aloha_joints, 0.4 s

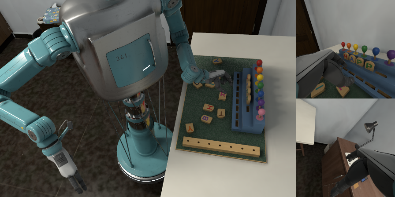R joints -31 70 19 126 48 -56 34, 366 -406 237, 0 0 -100, 100 0 0, 96, tips 15 -12 123, 21 106 124, 4 106 125. L joints -17 22 -20 116 135 96 -40, 308 383 113, 56 29 -78, 28 -95 -15, 24, tips 16 -20 124, 15 -74 126, 6 -43 73. Torso joints 465. Camera 861 -284 1086, -58 25 -77, 52 84 -12
[-0.296, 0.382, -0.350, 2.017, 2.353, 1.681, -0.689, 0.25, 0.016, -0.020, 0.124, 0.015, -0.074, 0.126, 0.006, -0.043, 0.073, -0.534, 1.214, 0.337, 2.207, 0.836, -0.986, 0.588, 1.00, 0.015, -0.012, 0.123, 0.021, 0.106, 0.124, 0.004, 0.106, 0.125, 0.465]

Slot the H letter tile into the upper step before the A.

[-0.154, 0.191, -0.508, 1.953, 2.315, 1.757, -1.225, 0.25, 0.016, -0.020, 0.124, 0.015, -0.074, 0.126, 0.006, -0.044, 0.073, -0.532, 1.215, 0.335, 2.208, 0.836, -0.987, 0.591, 1.00, 0.015, -0.012, 0.123, 0.021, 0.106, 0.124, 0.004, 0.106, 0.125, 0.465]
